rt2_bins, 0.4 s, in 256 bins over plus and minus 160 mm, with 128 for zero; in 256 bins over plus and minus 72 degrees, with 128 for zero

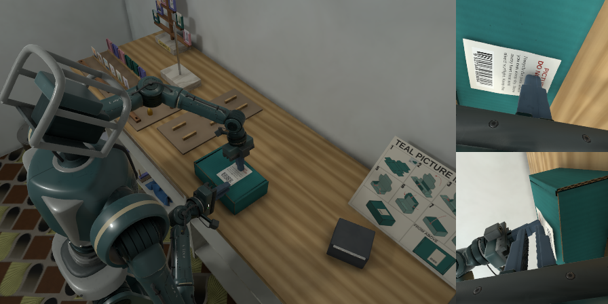R 418 -111 963, 98 10 -19, -19 -2 -98, 12. L 533 -58 939, 0 -18 -98, 100 -2 0, 0. Base. Camera -51 -691 1941, 43 53 -73, 77 -64 0

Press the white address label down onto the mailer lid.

0 141 57 143 127 135 148 227 87 129 143 128 128 128 190 128 128 128
